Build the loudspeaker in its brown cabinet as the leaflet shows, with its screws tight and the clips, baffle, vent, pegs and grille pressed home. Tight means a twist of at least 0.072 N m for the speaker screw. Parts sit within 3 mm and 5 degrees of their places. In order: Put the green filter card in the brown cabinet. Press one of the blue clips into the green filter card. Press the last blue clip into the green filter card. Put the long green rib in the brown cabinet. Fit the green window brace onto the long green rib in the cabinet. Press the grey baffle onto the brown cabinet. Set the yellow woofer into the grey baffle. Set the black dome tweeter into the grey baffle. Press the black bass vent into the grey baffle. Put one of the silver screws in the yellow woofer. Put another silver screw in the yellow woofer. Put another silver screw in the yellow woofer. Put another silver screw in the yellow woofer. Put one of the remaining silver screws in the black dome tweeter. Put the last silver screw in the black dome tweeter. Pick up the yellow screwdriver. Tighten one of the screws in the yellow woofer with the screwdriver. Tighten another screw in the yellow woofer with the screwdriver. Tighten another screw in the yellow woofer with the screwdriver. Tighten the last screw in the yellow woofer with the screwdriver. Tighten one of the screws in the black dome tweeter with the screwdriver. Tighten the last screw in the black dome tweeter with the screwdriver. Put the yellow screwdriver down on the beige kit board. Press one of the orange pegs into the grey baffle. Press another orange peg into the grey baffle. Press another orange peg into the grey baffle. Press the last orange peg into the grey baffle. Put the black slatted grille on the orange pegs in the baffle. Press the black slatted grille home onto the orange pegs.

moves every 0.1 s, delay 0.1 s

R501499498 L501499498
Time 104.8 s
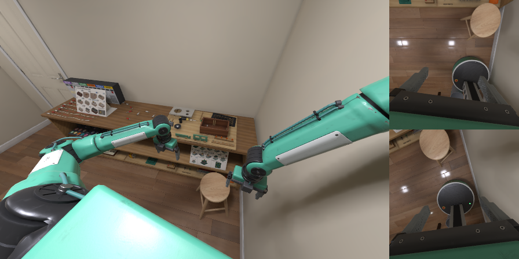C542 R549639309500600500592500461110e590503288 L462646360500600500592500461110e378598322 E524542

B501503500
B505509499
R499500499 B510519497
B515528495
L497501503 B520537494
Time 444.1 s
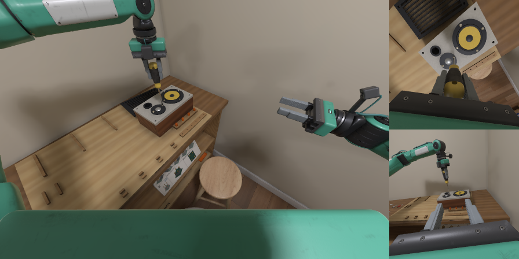C551 R567567334413500549549499587048e662563227 L459567376501600501600499501033e389515314 E500550

L499501498500560499500e497512504
L499501498500559500500
L499501499500558500500
L498501499500558499500e498512504
L498501499500558499500
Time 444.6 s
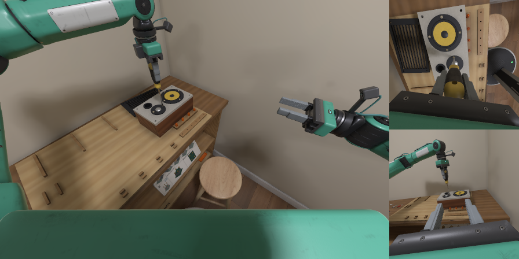C551 R567567334413500549549499587048e662563227 L459568376501600501551500414033e388521316 E500550

L498501499500559499500e498511503
L498501499500559500500
L498501499500559500500e499510503
L498501499500559500500
L498501499500559500500e500510504
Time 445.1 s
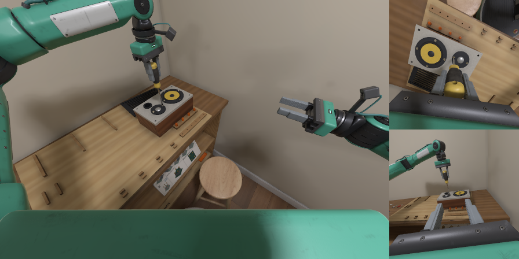C551 R567567334413500549549499587048e662563227 L458568376501600501451501413033e387525317 E500550

L498501500500558500500
L499501500500558500500e500509503
L499501500500559500500
L499501500500559500500e501508503
L499501500500555500500
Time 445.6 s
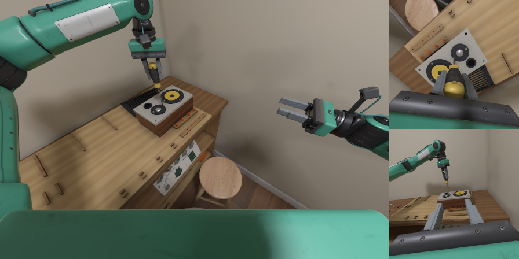C551 R567567334413500549549499587048e662563227 L458568376501600501400501499033e387530319 E500550

L499501499500536499500
hold
hold
L499501499500501500500
hold
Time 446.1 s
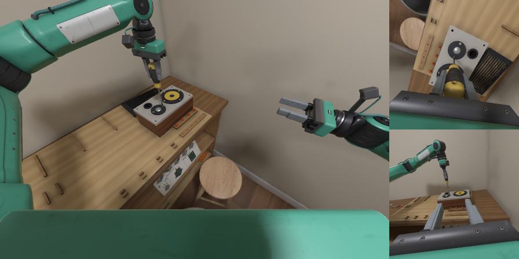C551 R567567334413500549549499587048e662563227 L458568376501600501408501539033e387532320 E500550

L499500499500499500500
L499498499500493500500
L498496499500485500500e501495499
L498495498500469499500e500493498
L499496498500453500500e501492498
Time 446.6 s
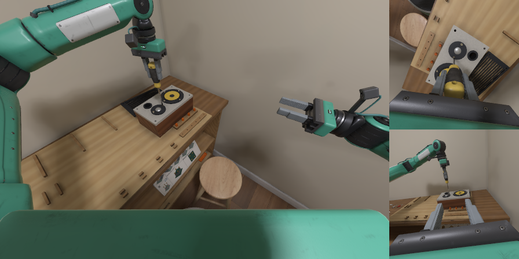C551 R567567334413500549549499587048e662563227 L458567376501600500403501524033e387531319 E500550

L499499498500446500500e501495499
L499499498500444500500
L499499498500444500500e500492497
L499499498500444500500
L499498498500444500500
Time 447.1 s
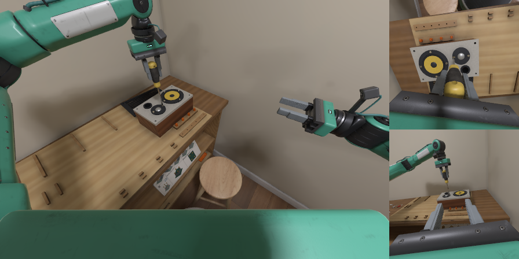C551 R567567334413500549549499587048e662563227 L458567376501600501420501441033e387527318 E500550

L499499499500444500500e502492498
L500499499500444500500
L500499499500443500500e503490498
L500499498500443499500
L499499499500444499500e502491498
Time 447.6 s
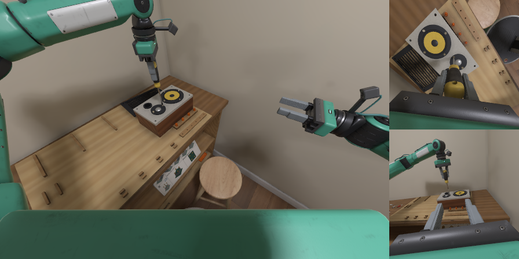C551 R567567334413500549549499587048e662563227 L459567376501600501508501400033e388523317 E500550

L499499499500444500500
L500499499500444500500e504490498
L500499499500444500500
L499499499500444500500e504489497
L499499499500443499500
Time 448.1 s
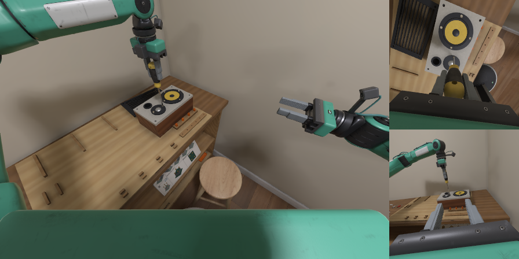C551 R567567334413500549549499587048e662563227 L459567376501600501593499464033e388518315 E500550

L499499500500443499500e504489497
L499501500500444500500
L499500500500444500500e506489497
L499501499500444500500
L499500499500444500500e505489496
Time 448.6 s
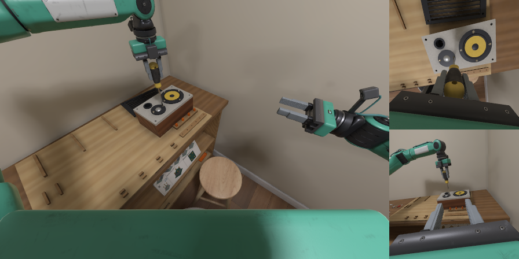C551 R567567334413500549549499587048e662563227 L459567376501600500580499560033e390512313 E500550

L498501499500444500500
L498502499500451500500e505490497
L499502499500489500500
L500501499500531500500e499507504
L499501499500554500500
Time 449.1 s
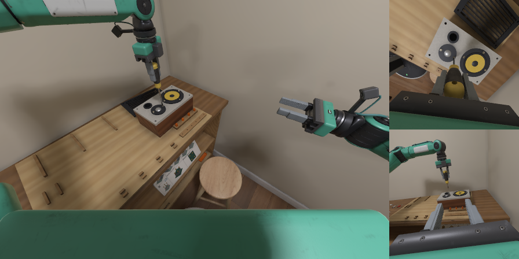C551 R567567334413500549549499587048e662563227 L459568376501600501532499595033e392507312 E500550

L499501499500559499500e495514505
L499501498500559499500
L499501498501559500500
L499501498500559500500e496514505
L499501499500559499500
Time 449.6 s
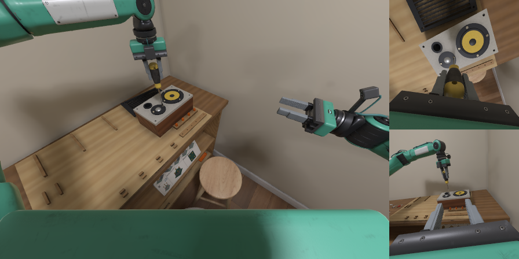C551 R567567334413500549549499587048e662563227 L459568376501600501598499521033e390514314 E500550

L499501499500559499500e498512505
L499501499500559500500
L498501498500558500500
L498501499500558499500e497513504
L498501499500559499500
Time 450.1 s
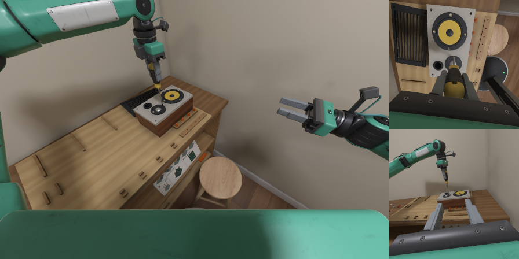C551 R567567334413500549549499587048e662563227 L459568376501600501568500426033e388520316 E500550

L498501499500559500500e499509503
L498501499500559500500
L498501499500559500500
L498501499500559500500e499512504
L498501499500559499500
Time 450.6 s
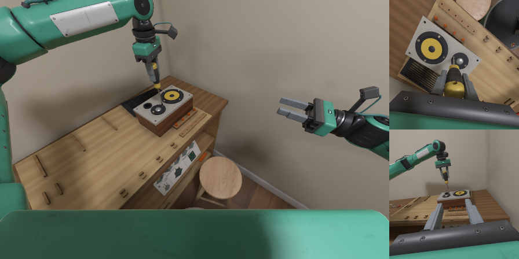C551 R567567334413500549549499587048e662563227 L458568376501600501470501405033e387525317 E500550

L498501500500559500500e500508503
L499501500500559500500
L499501500500559500500e501508503
L499501500500559500500
L499501500500559500500
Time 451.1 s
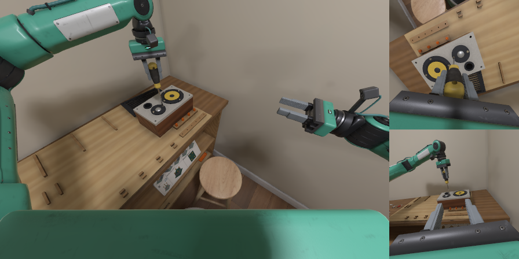C551 R567567334413500549549499587048e662563227 L458568376501600501405501467033e387529318 E500550

L499501500500555500500e501508503
L499501499500536499500
hold
L499501499
L499501499500501500500
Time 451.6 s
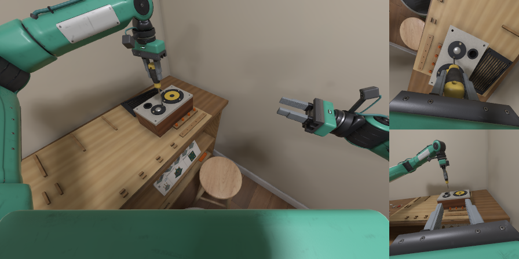C551 R567567334413500549549499587048e662563227 L458568376501600501408501539033e387531319 E500550

L499500499500500500500
L499498499500494500500
L498496499500485500500
L498495499500469500500e501494499
L499497498500453500500e500491497
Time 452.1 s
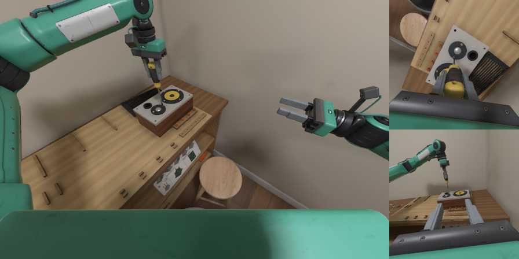C551 R567567334413500549549499587048e662563227 L458567376501600501404501529033e387531319 E500550

L499499498500445500500
L499499498500444500500
L499499498500444500500e500492497
L499499498500444500500
L499498498500444500500
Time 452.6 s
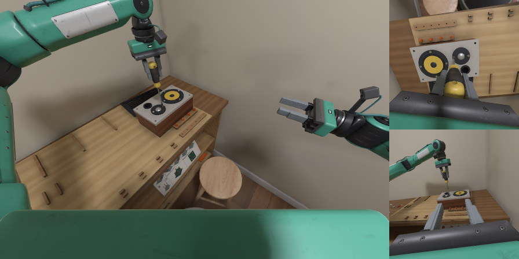C551 R567567334413500549549499587048e662563226 L458567376501600501426501433033e387527318 E500550

L500499498500444499500e501493498
L500499499500444500500
L499498499500444500500e503490498
L499499499500444500500
L500499499500444500500e503491498
